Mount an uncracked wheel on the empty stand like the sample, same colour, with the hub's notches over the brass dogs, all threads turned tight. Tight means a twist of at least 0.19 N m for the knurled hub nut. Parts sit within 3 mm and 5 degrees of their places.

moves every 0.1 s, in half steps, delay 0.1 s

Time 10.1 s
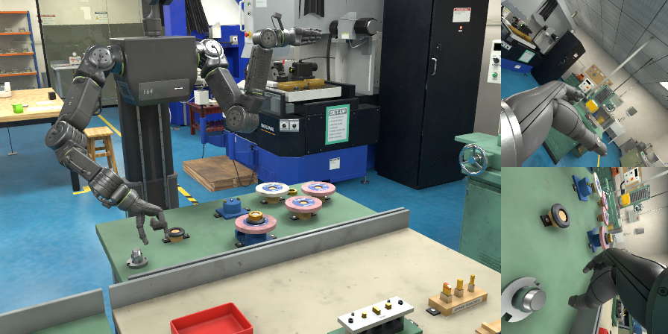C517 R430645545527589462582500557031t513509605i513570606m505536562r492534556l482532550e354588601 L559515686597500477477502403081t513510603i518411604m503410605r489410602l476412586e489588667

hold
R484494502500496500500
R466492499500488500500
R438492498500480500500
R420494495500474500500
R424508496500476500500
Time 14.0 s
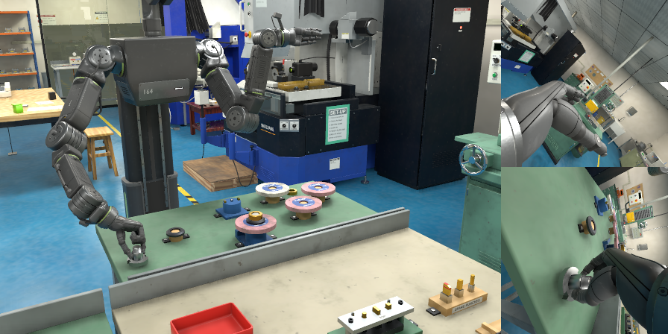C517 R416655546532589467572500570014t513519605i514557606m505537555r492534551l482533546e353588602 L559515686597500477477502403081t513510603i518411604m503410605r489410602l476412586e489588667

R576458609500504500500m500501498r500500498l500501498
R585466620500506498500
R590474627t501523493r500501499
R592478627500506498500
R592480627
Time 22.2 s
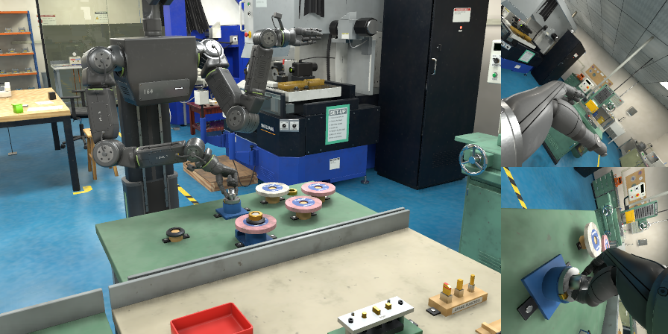C517 R479646632528588462579501561015t513519604i513557605m505538553r491536547l482535543e376608637 L559515686597500477477502403081t513510603i518411604m503410605r489410602l476412586e489588667

hold
R498502502
hold
R498504502
hold
R498502502
R502498502
R500498500
hold
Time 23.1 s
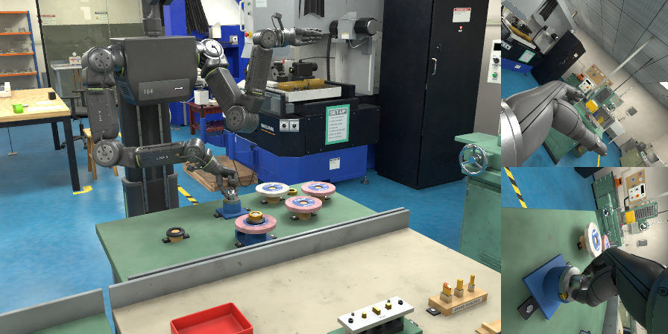C517 R479647632528588463579501561015t513519604i513556605m505538553r491536547l482535543e376608636 L559515687597500477477502403081t513510603i518411604m503410605r489410602l476412586e489588667

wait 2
R498500502
hold
R500496498
R502496498
hold
R500494498
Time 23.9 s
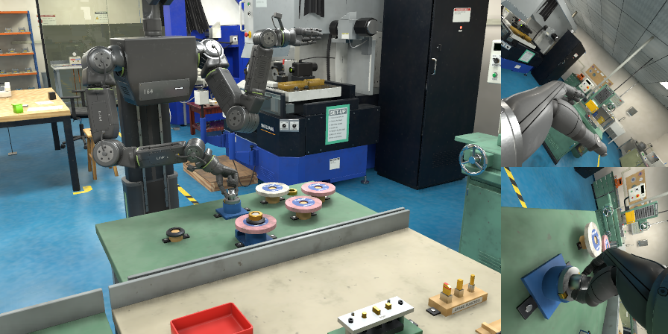C517 R479647632528588463579501562015t514519605i513556605m505538553r491536547l482535543e376608636 L559515687597500477477502403081t513510603i518411604m503410605r489410602l476412586e489588667

R498496500
R496498499
R496500501
R496502501
hold
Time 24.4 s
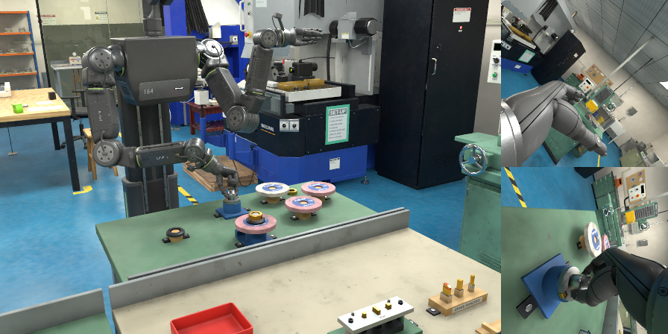C517 R479647632528588463579501562015t514519605i513557605m505538553r491536547l482535543e376608636 L559515687597500477477502403081t513510603i518411604m503410605r489410602l476412586e489588667

R498502500
R498502498
R498500498
R494498497
hold
R497496496
R496494499
R496496501
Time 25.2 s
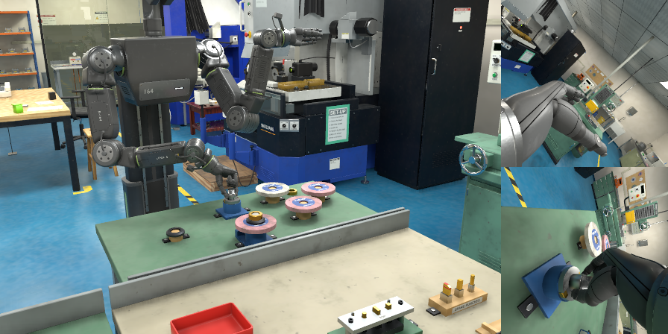C517 R479647632528588463579501562015t514520604i513557606m505538553r491536547l482535543e375608635 L560515687597500477477502403081t513510603i518411604m503410605r489410602l476412586e489588667

R496498501
R496500501
R496502501
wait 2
R494500499
R494498499
R494496501
R496498501
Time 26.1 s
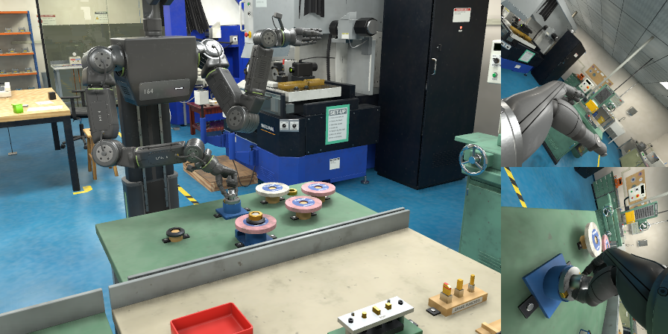C517 R479647632529588463579501562015t513520604i513558606m505538553r491536547l482535543e375608636 L560515687597500477477502403081t513510603i518411604m503410605r489410602l476412586e489588667

R497500504
hold
R498502502
hold
R496500503
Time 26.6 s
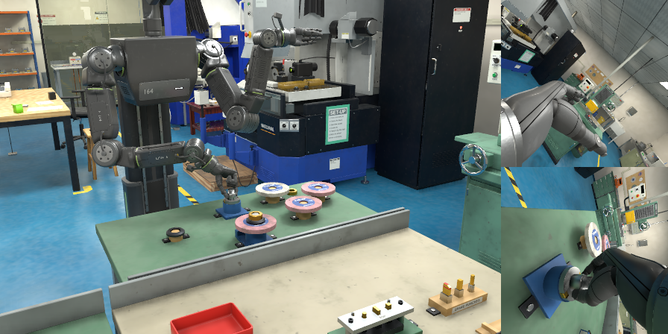C517 R479647632529588463579501562015t513520604i513557605m505538553r491536547l482535543e375608636 L559515687597500477477502403081t513510603i518411604m503410605r489410602l476412586e489588667

R496498503
R497498504
hold
R500500502
hold
R498498502
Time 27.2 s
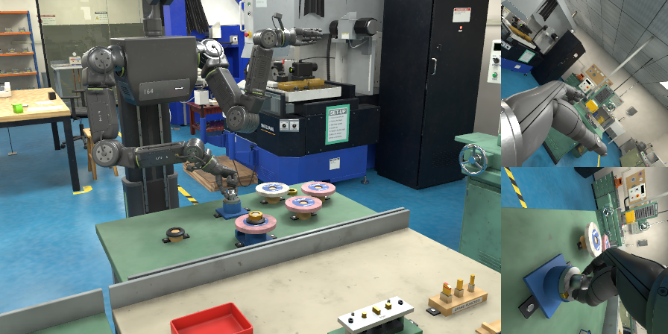C517 R479647632528588463579501561015t513520604i513557605m505538553r491536547l482535543e375608636 L559515687597500477477502403081t513510603i518411604m503410605r489410602l476412586e489588667

R497496506
R499494504
R500496502
R500498502
R500500502
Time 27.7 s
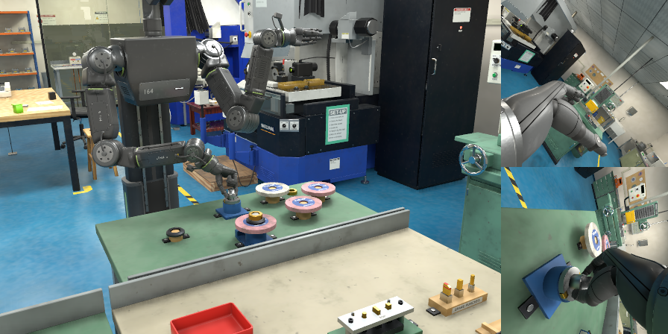C517 R479647632528588463579501561015t513520604i513557605m505538553r491536547l482535543e375608636 L559515686597500477477502403081t513510603i518411604m503410605r489410602l476412586e489588667

R500502502
R498502502
R497502504
hold
R498500502
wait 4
R499496506
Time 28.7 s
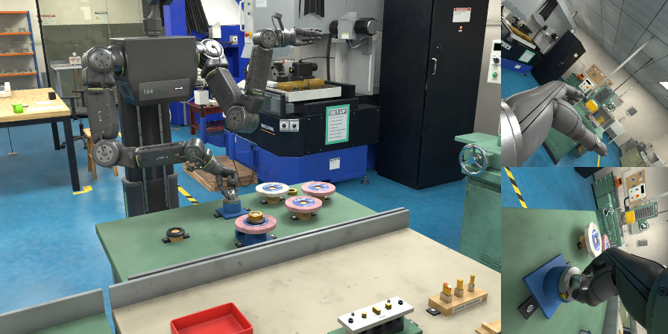C517 R479647632529588463579501562015t513520604i513557605m505538553r491536547l482535543e375608636 L559515687597500477477502403081t513510603i518411604m503410605r489410602l476412586e489588667

hold
R499496508
R501494506
R500494502
R500496500
R500498500
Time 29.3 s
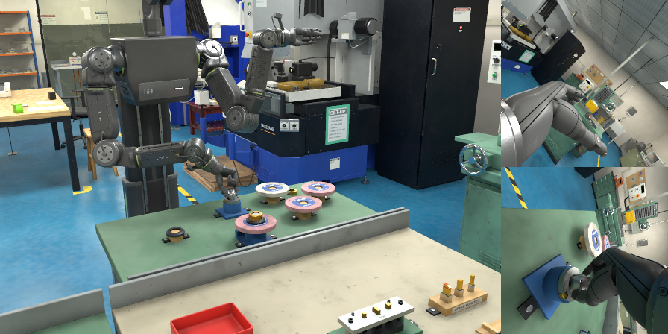C517 R479647632528588463579501561015t513519605i513557605m505538553r491536547l482535543e376608636 L559515686597500477477502403081t513510603i518411604m503410605r489410602l476412586e489588667

R500500502t500523493
R500502502
hold
R499500504
R501498506
R503496504
R502496500
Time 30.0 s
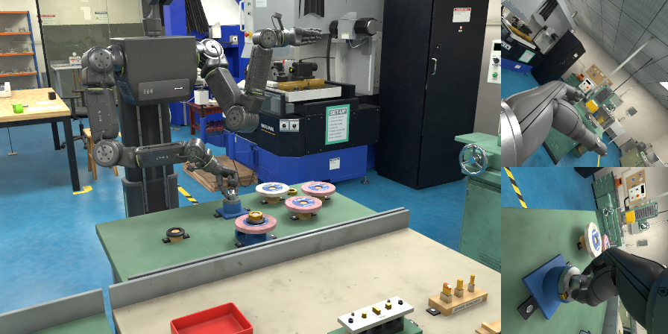C517 R479647632528588463579501561015t513519605i513556605m505538553r491536547l482535543e376608636 L559515687597500477477502403081t513510603i518411604m503410605r489410602l476412586e489588667

R500498498
hold
R500500500
R500502500
R500502502
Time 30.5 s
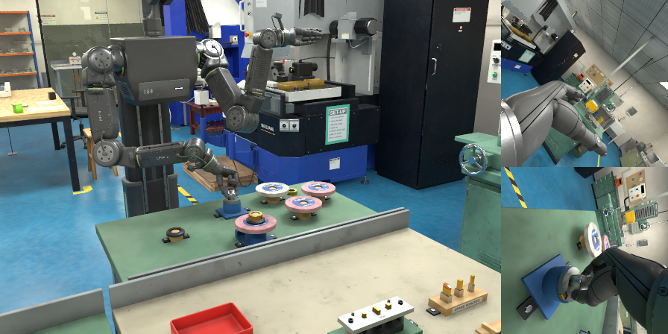C517 R479647632528588463579501562015t513519605i513556605m505538553r491536547l482535543e376608636 L559515687597500477477502403081t513510603i518411604m503410605r489410602l476412586e489588667

R502500502
R504496501
R502498498
R500498498
R498500500
hold
R498502500
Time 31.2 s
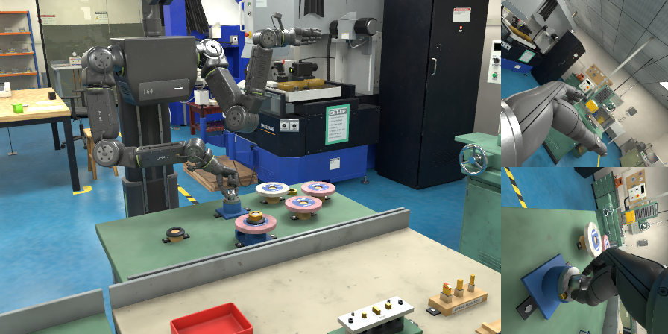C517 R479647632528588463579501562015t514518605i513556605m505538553r491536547l482535543e376608635 L559515687597500477477502403081t513510603i518411604m503410605r489410602l476412586e489588667

R500500498
R502498498
R500498500
hold
R498500500
hold
R500502500
R500500498
R500498498
R498498498
hold
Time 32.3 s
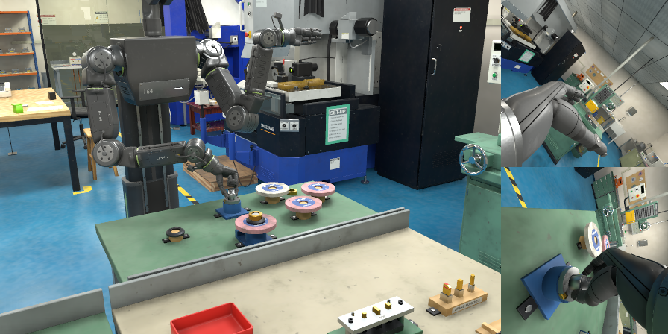C517 R479647632528588463579501562015t514519605i513556605m505538553r491536547l482535543e376608635 L559515687597500477477502403081t513510603i518411604m503410605r489410602l476412586e489588667

R496500499
R496502499
R498500498t499525492i503479492
R499498496
R499498494
R499496494
R499494496
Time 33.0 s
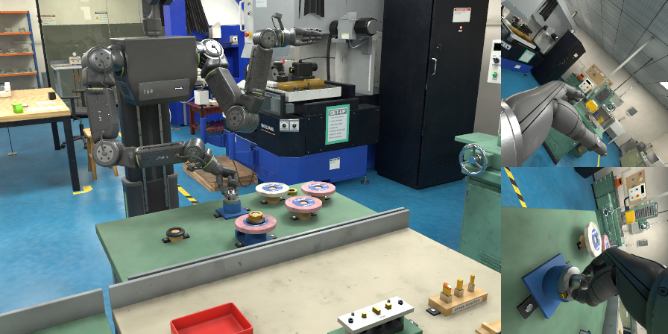C517 R479647632528588463579501562015t513520604i513557605m505538553r491536547l482535543e376608635 L559515687597500477477502403081t513510603i518411604m503410605r489410602l476412586e489588667

R498496500
R498498500
R498500500
R498502500
hold
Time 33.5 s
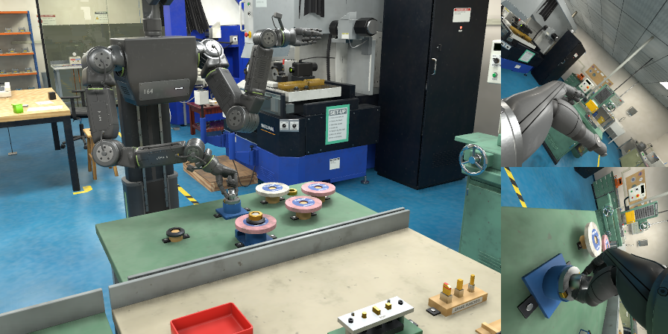C517 R479647632528588463579501562015t513520604i513557605m505538553r491536547l482535543e376608635 L559515687597500477477502403081t513510603i518411604m503410605r489410602l476412586e489588667

hold
R499500496
R499498494
R498496500
R498498502t499523493i504476492
hold
R498500502
R496502501
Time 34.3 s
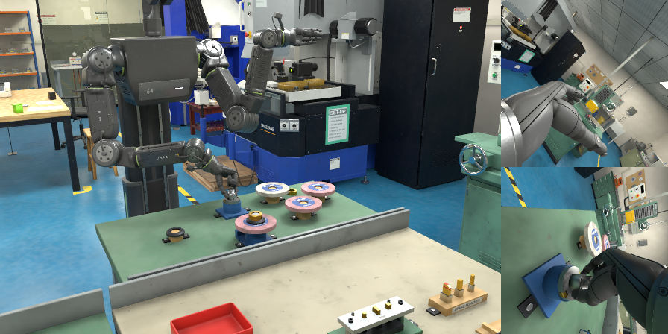C517 R479647632529588463579500561015t514520604i515557606m505538553r491536547l482535543e375608635 L559515687597500477477502403081t513510603i518411604m503410605r489410602l476412586e489588667

hold
R496500501
R494498499
R494498501
R492496503
R496496503t500522493
R498498502
hold
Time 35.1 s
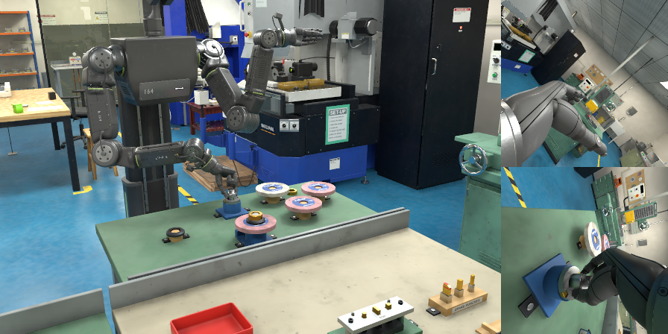C517 R479646632529588463579500561014t514521604i515558606m505538553r491536547l482535543e375608635 L560515687597500477477502403081t513510603i518411604m503410605r489410602l476412586e489588667

R498500502
R498502502
hold
hold
R498498502500500500500
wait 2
R498498502
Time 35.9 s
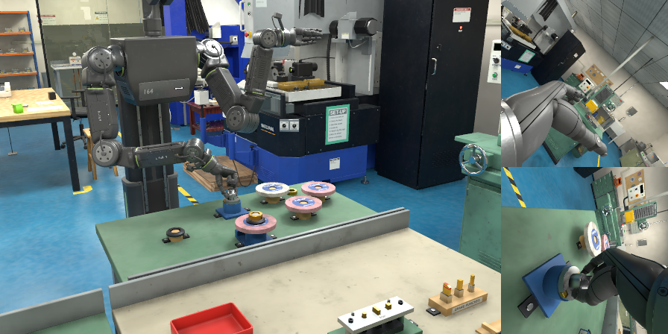C517 R479646632529588463579500561014t514521605i515558606m505538553r491536547l482535543e375608635 L559515687597500477477502403081t513510603i518411604m503410605r489410602l476412586e489588667

Rt501522493
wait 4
R498502502t500515496i500483495
R498504502t500504499i500496499
Rt500499500i501501500
R498502502498500502500t500499500i501502500
R498494500t501499500i501502500
R498482500t500498500i500502500
R496462497t500494500i500505500m500499502r500500501l500500501
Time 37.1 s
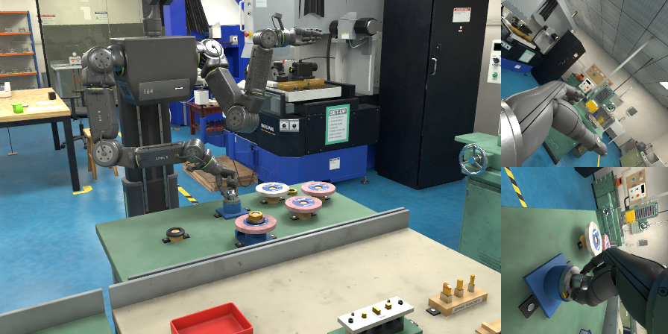C517 R479647632528588462579501561018t514518605i516561606m505538553r491536547l482535543e375608635 L559515687597500477477502403081t513510603i518411604m503410605r489410602l476412586e489588667

R491446493500498500500t499490500i498510500m500499506r501497503l500499503
R477440477502496500500t499486500i498514499m500499506r500499504l500499502
R459446458502492500500t499484500i498516499m500500505r500499503l501499504
R438468435502488502500m500500504r500500505l500500503
R422492417502486502500
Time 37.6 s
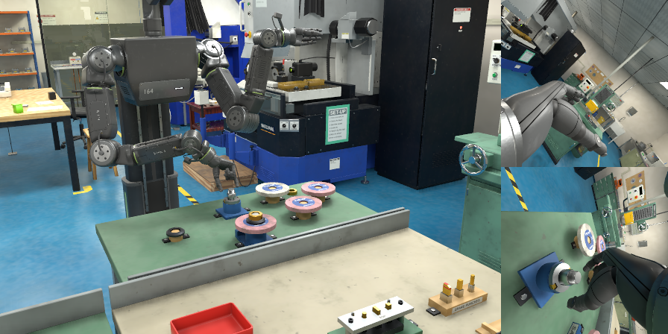C517 R476638629529588463578501563041t513503605i514576606m505536559r491535551l482534546e373607631 L559515687597500477477502403081t513510603i518411604m503410605r489410602l476412586e489588667

R412512403504484503500i499502500m500500502r500500503l500500501e422468431
R407524397504484503500l500500501
R405528394504482503500r500500501
R405530394504482503500
R405532396504482503500l501499501
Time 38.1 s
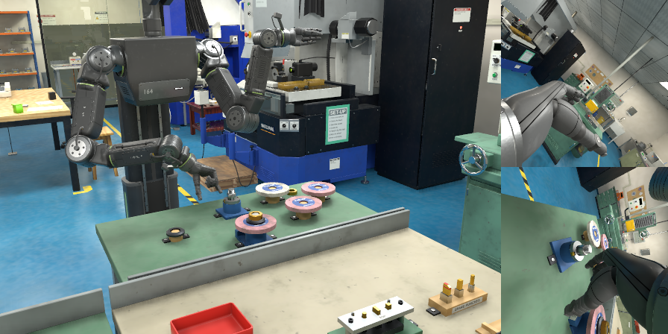C517 R460639611531589468571501571050t513497605i512583606m505536562r492534555l481534549e359601618 L559515687597500477477502403081t513510603i518411604m503410605r489410602l476412586e489588667

R405532394503484504500
R409530399503484504500
R416526406502486502500
R431520426502488502500
R449516447
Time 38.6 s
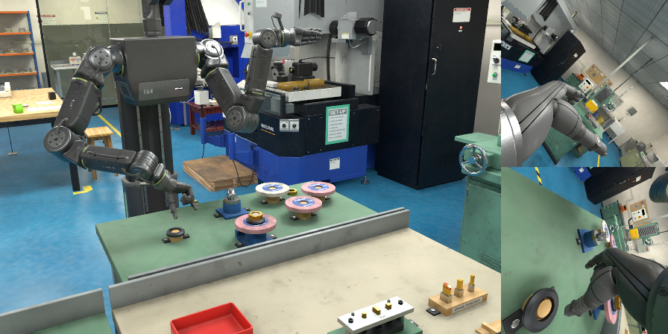C517 R442646590532591474562501579050t513497605i512583606m505536562r492534555l482533550e348592608 L559515686597500477477502403081t513510603i518411604m503410605r489410602l476412586e489588667

R470508470500494502500
hold
hold
hold
R500500502500500500500
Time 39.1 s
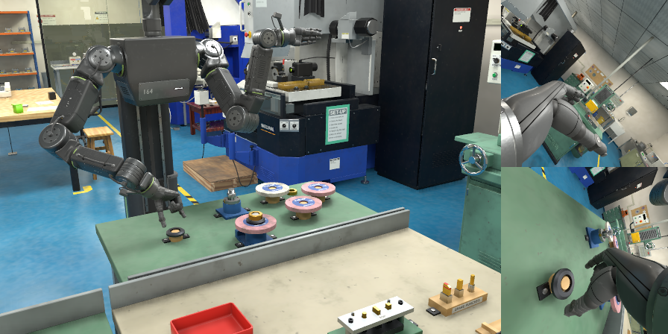C517 R436648583533591475558501581050t513497605i512583606m505536562r492534555l482533550e347590607 L559515686597500477477502403081t513510603i518411604m503410605r489410602l476412586e489588667

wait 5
L503502496502502500500
L509506481510510499500
L518518456522522501500
L526534425536534501500e492538547
L530558395550548503500e487552569
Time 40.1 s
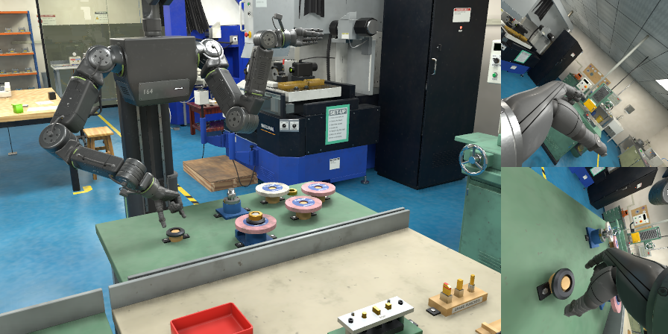C517 R436648583533591476558501581050t513497605i512583606m505536562r492534555l482533550e347590607 L560516684596501473473507404081t513510603i518411604m503410605r489410602l476412586e489589668

L528586369562562502500
L518622349570576505500
L503662341571588510500
L484700349562596518500
L462734374544598532500e470550663
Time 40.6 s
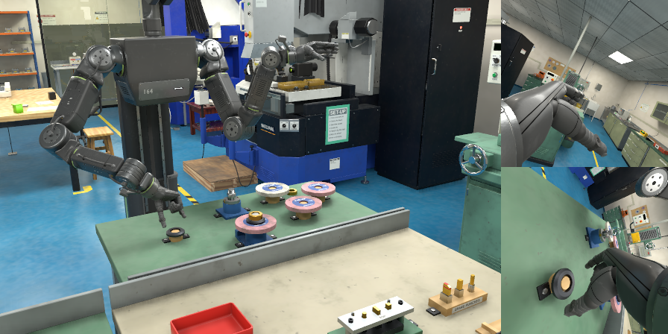C517 R436648583533591476558501581050t513497605i512583606m505536562r492534555l482533550e347590607 L565534657578522441437539433081t513510603i518411604m503410605r489410602l476412586e485601685

L445758412525594552500e470534678
L442766466497578580500e479514689
L454756528468548617500e492490693
L471732581448512646500e505470688
L484700617444480664500e514450678
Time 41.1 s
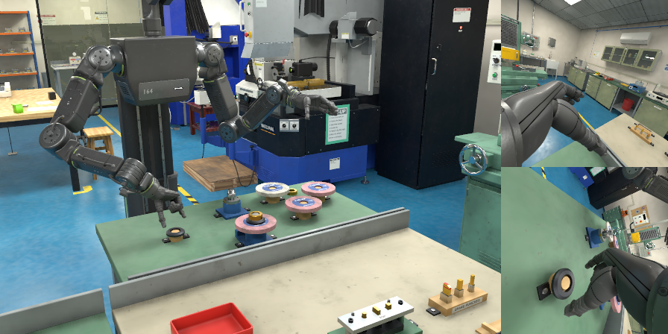C517 R436648583533591476558501581050t513497605i512583606m505536562r492534555l482533550e347590607 L555583639519547414402514486081t513510603i518411604m503410605r489410602l476412586e479607719

L492664636448458664500e519436660
L495630639457446654500e522428640
L498598633467440639500e522428618
L500572617476442620500e522430594
L501550599483446599500e520438573
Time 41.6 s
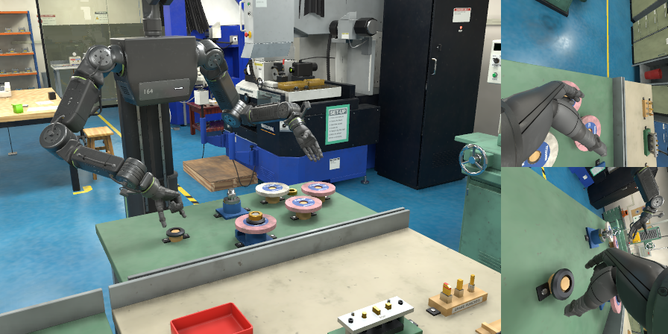C517 R436648583533591476558501581050t513497605i512583606m505536562r492534555l482533550e347590607 L553616663504520402447417481081t513510603i518411604m503410605r489410602l476412586e481596750

L502532577488456577500e517448553
L501520555491468553500e513462536
L500510532496480532500
hold
hold
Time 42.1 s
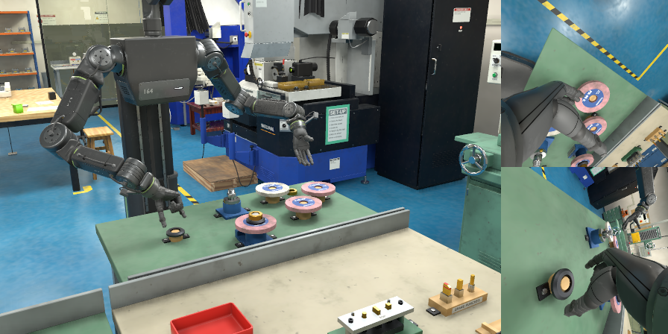C517 R436648583533591476558501581050t513497605i512583606m505536562r492534555l482533550e347590607 L554623678524517404502401483081t513510603i518411604m503410605r489410602l476412586e483587761

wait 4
L496498501
L496496501
hold
hold
hold
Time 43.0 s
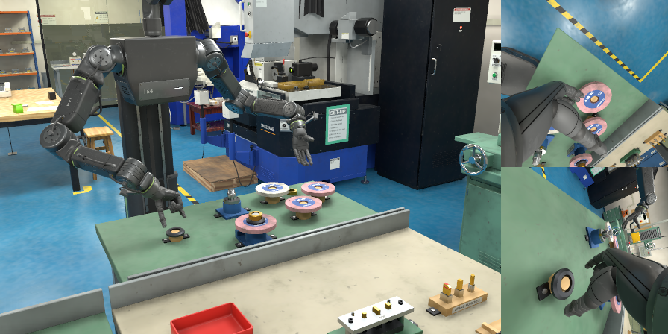C517 R436648583533591476558501581050t513497605i512583606m505536562r492534555l482533550e347590607 L553623679525518405504402483081t513510603i518411604m503410605r489410602l476412586e483586761

L498504502t500498501i500502501m500503500r500503500l500502501
L497512504t500492501i500508501m500508500r500508500l500506503
L495524505t500489501i500512501m500512500r500512500l500508504
L495538507t500488500i500512500m500512500r500512500
L495552509t500489500i500511500m500512500r500512500l500506503
L494564511t500488500i500511500m500512500r500512500l500509502
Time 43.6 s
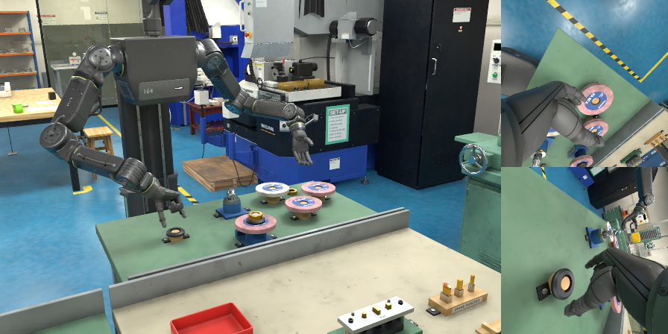C517 R436648583533591476558501581050t513497605i512583606m505536562r492534555l482533550e347590607 L553626679525518405504402483064t513499605i518423605m503422605r490422602l476420590e482587761

L496572512t500486500i500511500m500512500r500512500l500514501
L497574510t500495500i500501500m500501500r500505500l500509500
L497572506500500500500t501482497i500508499m500504499r500504500l500507500
L498566500t500498500i500504500m500504500r500503500l500502500
L499558494t499500500i500504500l500503500
